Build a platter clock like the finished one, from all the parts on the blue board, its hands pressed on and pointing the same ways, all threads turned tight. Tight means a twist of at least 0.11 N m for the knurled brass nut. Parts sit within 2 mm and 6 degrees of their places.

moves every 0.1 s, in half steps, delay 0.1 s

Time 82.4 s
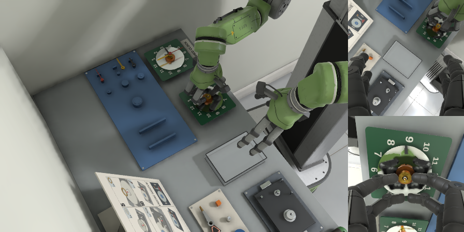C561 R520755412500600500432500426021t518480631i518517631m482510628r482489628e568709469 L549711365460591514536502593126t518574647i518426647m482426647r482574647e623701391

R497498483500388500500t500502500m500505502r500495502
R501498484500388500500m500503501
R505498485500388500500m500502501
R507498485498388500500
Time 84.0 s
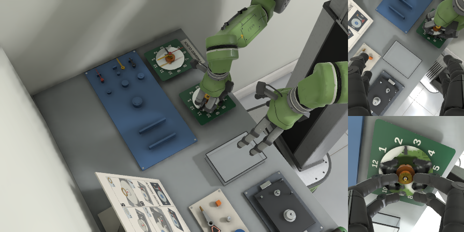C561 R527755407500600500550500586023t518481631i518519630m482519631r482481630e570703470 L549711364460591514536502593126t518574647i518426647m482426647r482574647e623701391

R500498518500388500500
R497500518500388500500
R495500517500390500500
R493500517500388500500
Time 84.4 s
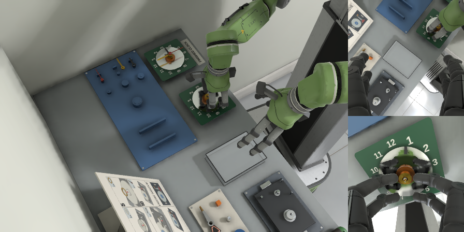C561 R527755411500600500470500595023t518481631i518519630m482519631r482481630e571701473 L549711364460591514536502593126t518574647i518426647m482426647r482574647e623701391

R489500512500390500500
R490500508500406500500
R491500506500428500500
R495500503500460500500
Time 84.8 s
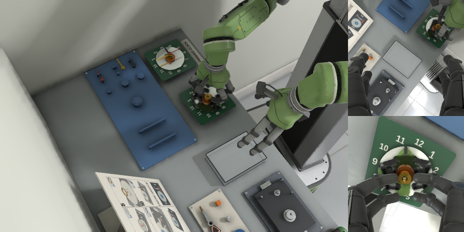C561 R525755413500600500411500546023t518481631i518519630m482519631r482481630e572699474 L549711365460591514536502593126t518574647i518426647m482426647r482574647e623701391

hold
hold
Rt500504499i500497500m500497500r500502500
R502498502500504500500t500506499i500495500m500495500r500504500
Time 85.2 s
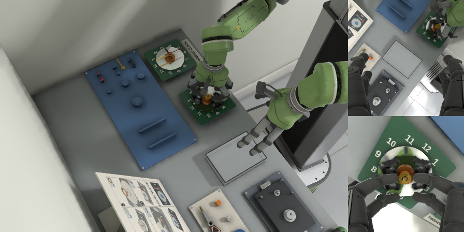C561 R524755414500600500405500530023t518481631i518519630m482519631r482481630e572698473 L549711364460591514536502593126t518574647i518426647m482426647r482574647e623701391

R502498500500506500500t500505500r500504500
R502500500500510500500t500499500i500495500m500495500r500504500
R502500500500520500500i500499500m500495500r500504500
R504500499500534500500i500501500r500504500
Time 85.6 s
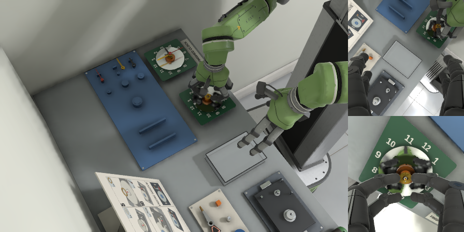C561 R525755413500600500406500534016t518484631i518516631m482514631r482485630e572698473 L549711364460591514536502593126t518574647i518426647m482426647r482574647e623701391

R509500496500566500500t500502499i500498499m500499499r500501500
R512500492500596500500t500505498i500494497m500497497r500503498
R512500488500608502500t500507497i500490495m500494496r500506496
R511500486500610502500t500507497i500490495m500493496r500507496
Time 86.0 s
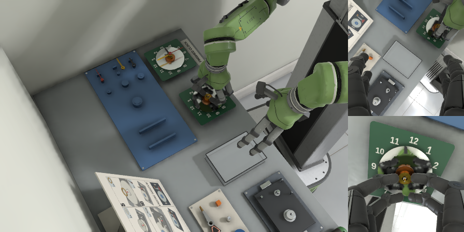C561 R526755412500600500432500573016t518483631i518515630m482511630r482488630e572700473 L549711365460591514536502593126t518574647i518426647m482426647r482574647e623701391

R507498485500612500500t500507497i500490496m500494498r500506497
R503500484498612498500t500507497i500489496
R499500484500612500500r500503499
R495500485500612500500
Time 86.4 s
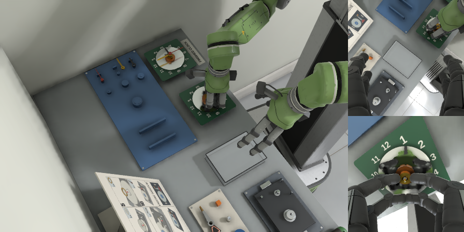C561 R527755409500600500508500600014t518484630i518514630m482506627r482493627e571702472 L549711365460591514536502593126t518574647i518426647m482426647r482574647e623701391

R491500486500612500500
R488502488500612500500
R486502489500610500500
R485502493500610500500
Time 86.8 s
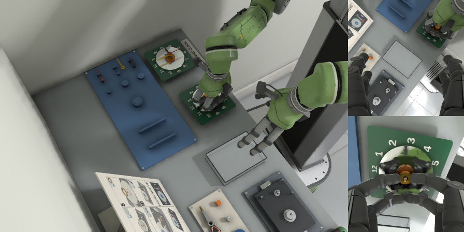C561 R526755406500600500579500561014t518485630i518514631m482506627r482493627e569704468 L549711364460591514536502593126t518574647i518426647m482426647r482574647e623701391

R482502497498612500500
R482502500498612500500
R483502503500610500500
R484502507500610500500
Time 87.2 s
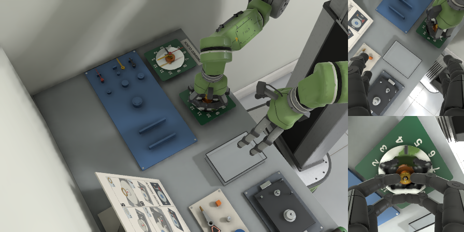C561 R522755405500600500598500482014t518485630i518514631m482506627r482493627e567706466 L549711365460591514536502593126t518574647i518426647m482426647r482574647e623701391

R486502511500612500500
R487502514500612500500
R491500517500612500500
R493500517500612500500
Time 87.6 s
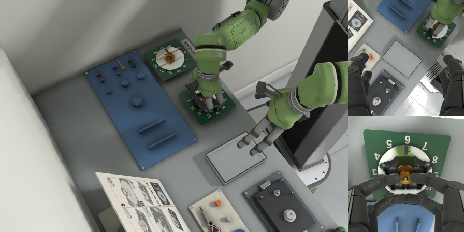C561 R519755407500600500553500415014t518485630i518514631m482506627r482493627e566707466 L549711364460591514536502593126t518574647i518426647m482426647r482574647e623701391

R497502518500610500500
R500502518500610500500
R505502517500612500500
R507502518500612500500
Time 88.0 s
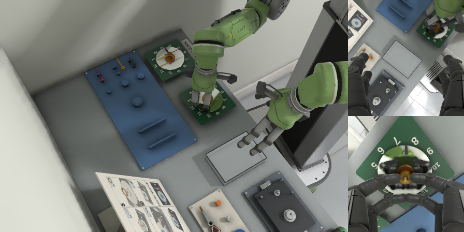C561 R519755410500600500473500404013t518485630i518514631m482506627r482493627e567708468 L549711364460591514536502593126t518574647i518426647m482426647r482574647e623701391

R511502514500612500500i500489493
R512502512502610500500
R513502509500592500500
R511502506500570500500
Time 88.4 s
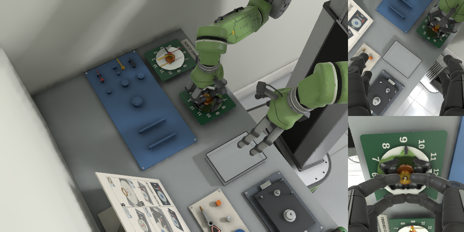C561 R521755413500600500410500456013t518484630i518514631m482506627r482493627e569709470 L549711364460591514536502593126t518574647i518426647m482426647r482574647e623701391

R507502503500542500500
hold
hold
hold
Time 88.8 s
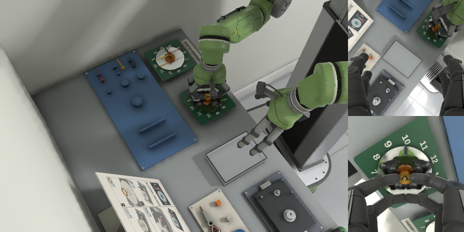C561 R522755414500600500401500488014t518484630i518514630m482506627r482493627e570710471 L549711364460591514536502593126t518574647i518426647m482426647r482574647e623701391

R500500502500496500500t500503499i500494497m500498499r500502499
R500500502500490500500t500499500i500499500m500499500r500501500
R498500502502480500500i500501500m500501500r500499500
R496500501502466500500t500498500i500502500m500502500r500498500
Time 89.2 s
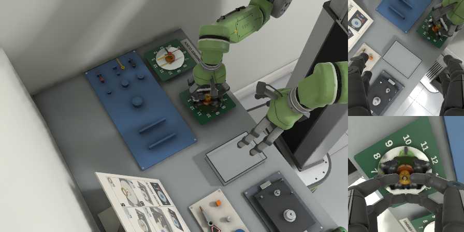C561 R522755414500600500401500483015t518483631i518514631m482506628r482493628e570710471 L549711364460591514536502593126t518574647i518426647m482426647r482574647e623701391

R493500497500434500500t500498500i500502500m500503500r500497500
R489500494500404500500t500498500i500503500m500503500r500497500
R488498489500390500500t500496499i500505499m500509501r500492501
R490498488500388500500t500499500i500503500m500510502r500492502
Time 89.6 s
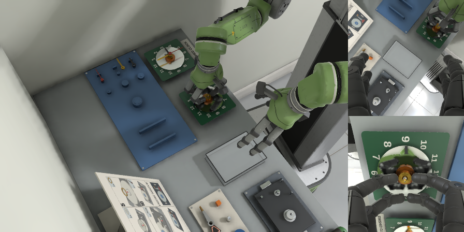C561 R520755412500600500425500434020t518481631i518517631m482509628r482490628e569709470 L549711365460591514536502593126t518574647i518426647m482426647r482574647e623701391

R492498486500388500500r500493502
R497498485500388500500t500502501m500505502r500496502
R501498484498388500500
R505498485498390500500t500501500
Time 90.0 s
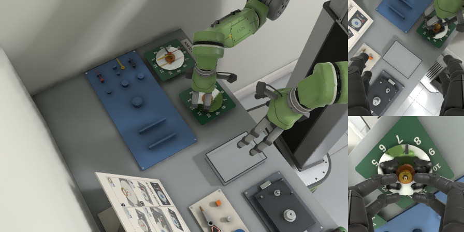C561 R518755409500600500499500400024t518480631i518520631m482518630r482482630e567708467 L549711364460591514536502593126t518574647i518426647m482426647r482574647e623701391

R507498485500388500500r500499500
R511500486500388500500r500499500
R514500489500388500500
R516498493500388500500
